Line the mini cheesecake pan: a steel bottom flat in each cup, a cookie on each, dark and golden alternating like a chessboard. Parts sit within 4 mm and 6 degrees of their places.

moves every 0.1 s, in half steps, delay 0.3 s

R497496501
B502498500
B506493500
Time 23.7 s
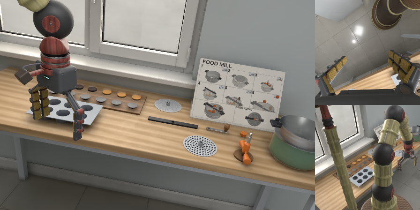C528 R449603402500600500418500558132e379457389

R498498499 B511487500
B517480500
B523474500
B528469500
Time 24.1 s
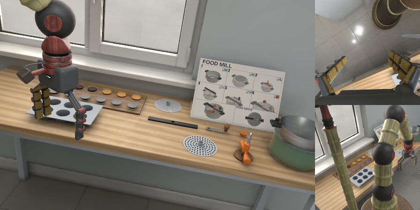C528 R451603403501600500418501558132e380457390

B532464500
B536460500
B539457500
B540455500
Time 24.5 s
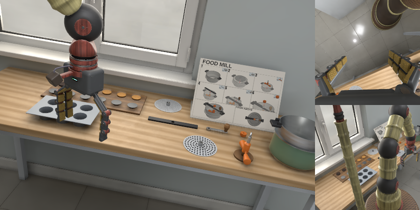C528 R470603405500600500418500558132e400458392

B541454500
B541454500
B540455500
R496496499 B538457500
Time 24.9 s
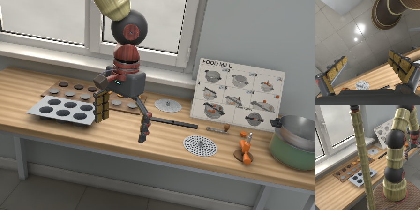C528 R493603408500600500418500558132e419457394

B535460500
B532463500
B528468500
B523474500
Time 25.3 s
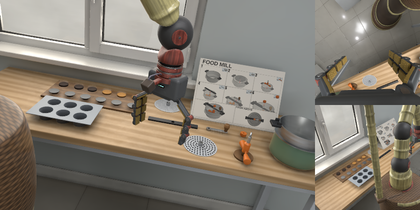C528 R521603411500600500418500558132e450457398

B518480500
B512486500
B506493500
hold
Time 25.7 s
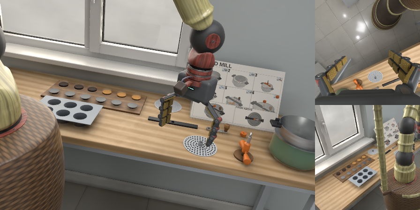C528 R537603413500600500418500558132e466457399

hold
hold
hold
R501500503500500500460
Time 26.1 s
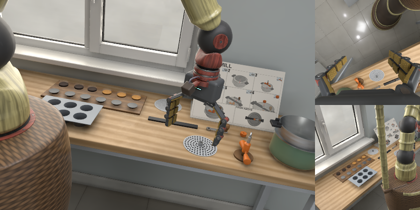C528 R539603413500600500418500558132e468457400

R495498511500498500460
R486498524500496500460
R478498543500494500500
R474500560500492500460
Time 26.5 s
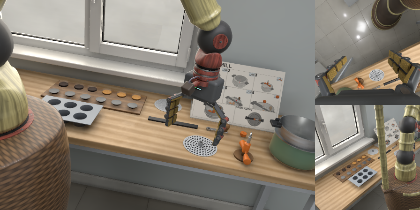C528 R539603414500600500418500557132e468457400

R470502579500492500460
R466506591500492500460
R465506597500492500460
R462506598503492499468
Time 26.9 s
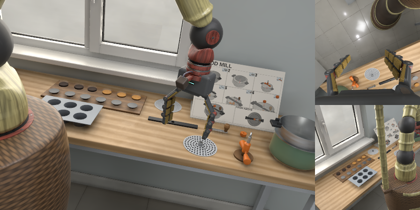C528 R534604427500600500415500553104e467457406

R460506597503490499500
R460508597502490501500
R462510598502492501500
R464510599502492501500
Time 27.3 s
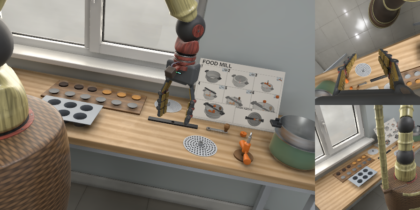C528 R527606448501600499412501547067e464459416

R465510597502492501500
R463512596502490501500
R463514596503490499500
R463514596503492499500
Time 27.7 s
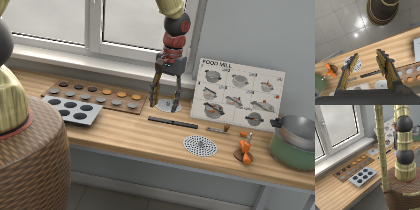C528 R519609470500600499409501542063e463462428

R463516596502492501500
R466518595502492501500
R466520595503492499500
R466522595503490499500
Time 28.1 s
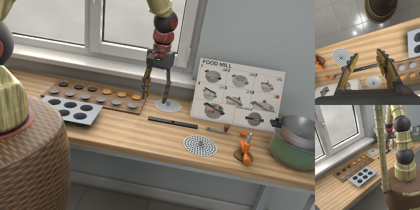C528 R511613491500600499407501536063e461467440

R467524594502490501500
R468528592502492501500
R466532591503492499500
R468536589503492499500
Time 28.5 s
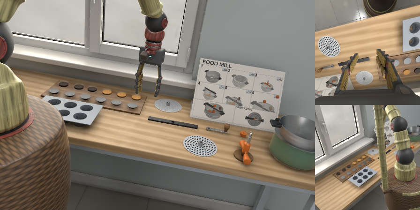C528 R504618513500600499404501529063e459475453

R468542585502490501500
R471548582502490501500
R474558577503492499500
R478566567503492499500
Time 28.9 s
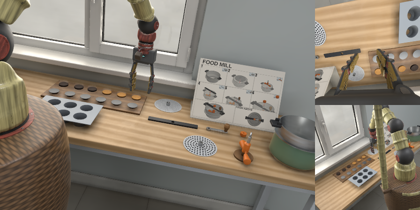C528 R497627533500600499403500523063e457487466

R483568549503492499500
R490562529504492501500
R495546511504492501500
R500530500
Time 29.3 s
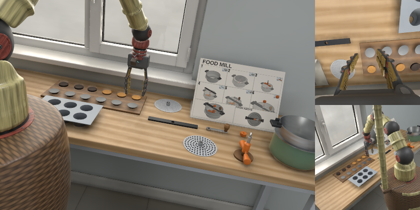C528 R491641548500600498401500517063e456502478

R501514498502498501500
R501506496
hold
R501498498
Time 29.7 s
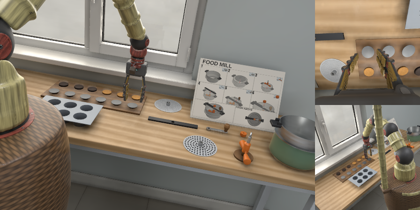C528 R491649550500600500401500513063e457509480

hold
hold
hold
hold
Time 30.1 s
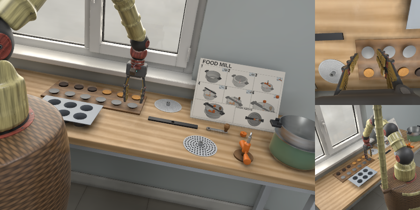C528 R491650551499600500401499513063e457509480

R501494496
R500492493
hold
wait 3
R498506496
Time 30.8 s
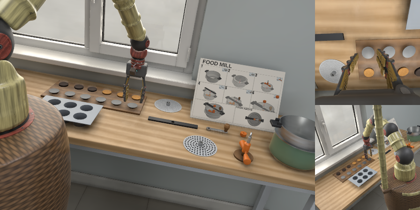C528 R491649550499600500401500513063e457508480

R496516495
R496522495
R499520497
R499514497501500498500
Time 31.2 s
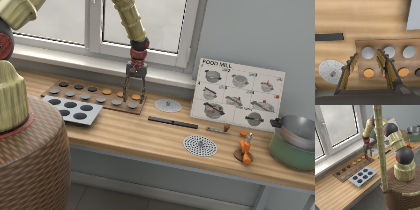C528 R491651550499600500401499513063e457509480

R501506498
R501498498
hold
R501496496
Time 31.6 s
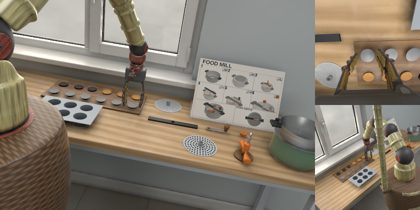C528 R490655550500600500401500513063e457512481

hold
R499496497500500500485
hold
hold
hold
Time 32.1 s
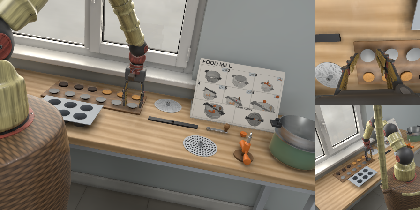C528 R490655550500600500401500513063e457512481

hold
hold
hold
hold
hold
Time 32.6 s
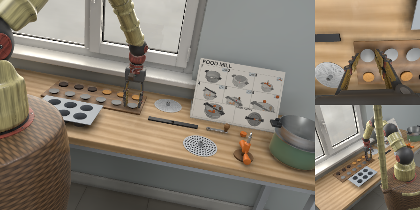C528 R490655550500600500401500513050e457512481

R501484498
R498470496
R487454487
R472450474
R450456456
R429470437
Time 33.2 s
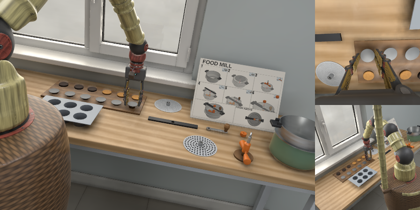C528 R490652550500600500401500513050e456508480

R418484429
R417492431
R418498429
R419498430
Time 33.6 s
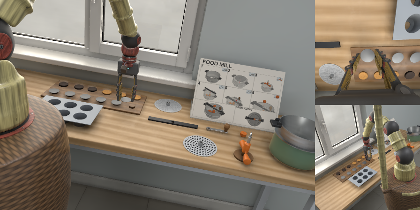C528 R480645541500600500401500513050e451497475

R419496430
R419496430
R420498433
R427500437
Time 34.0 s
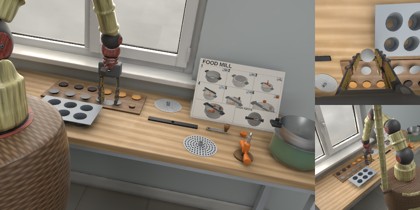C528 R461644526501600500401501513050e441488470

R440504446
R452506457
R467508470
R480510479
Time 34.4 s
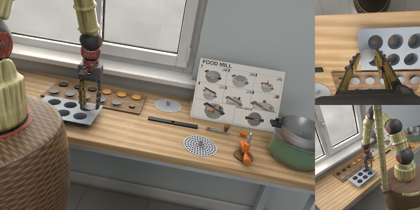C528 R444644512501600500401501513050e432481466

R492506490
R498502496
hold
hold
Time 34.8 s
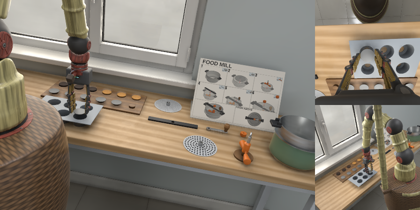C528 R436647506500600500401500513050e428481465

hold
R505506496
R508516496
R507514497
hold
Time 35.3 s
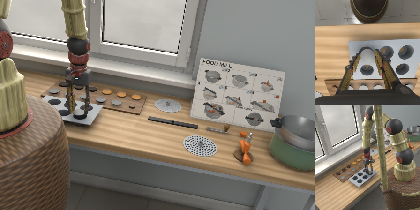C528 R436647506500600500401500513050e428482466

R499498497
hold
hold
hold
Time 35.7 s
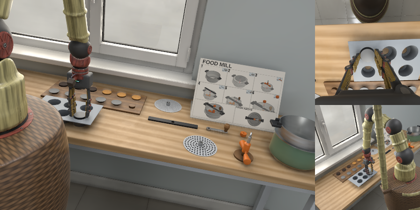C528 R437650506500600500401500513050e429484467

R501496498500500500513
hold
hold
hold
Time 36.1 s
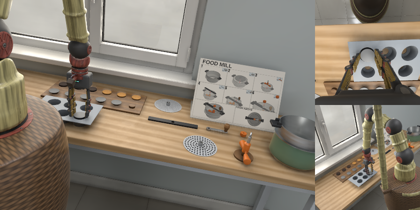C528 R437651505500600500401500513050e429484467

hold
hold
hold
R504488501
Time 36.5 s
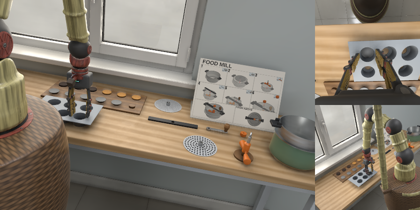C528 R437650506500600500401500513062e429484467

R510480510
R521476526
R529480542
R542486558
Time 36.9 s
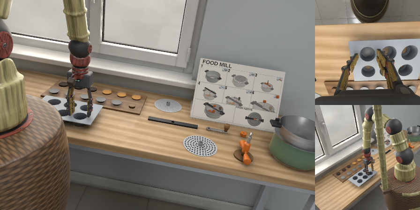C528 R438649507500600500401500513063e429483467

R552492570
R554494576
R555496575
R554496573
